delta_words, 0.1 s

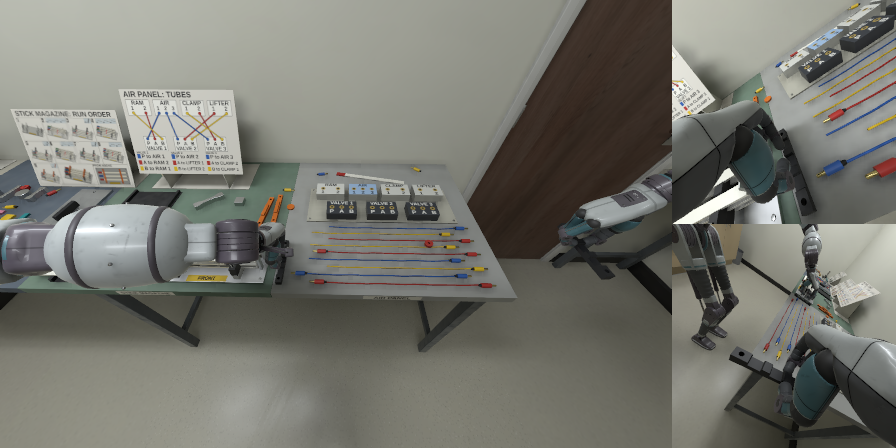R 613 464 350, 0 100 -1, -100 0 4, 5, tips 24 40 133, 27 74 134, 9 56 79. L -175 581 391, 0 100 0, -1 0 -100, 7, tips 24 -39 133, 26 -78 135, 8 -54 93. Base. Head 0 48. Camera 1436, 0 74 67, 100 0 0

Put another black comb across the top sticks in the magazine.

R right 0 close 5t500505498i501494497m500499501 L down 17 tipaway 0t500500500i500500500m500499500 E500500
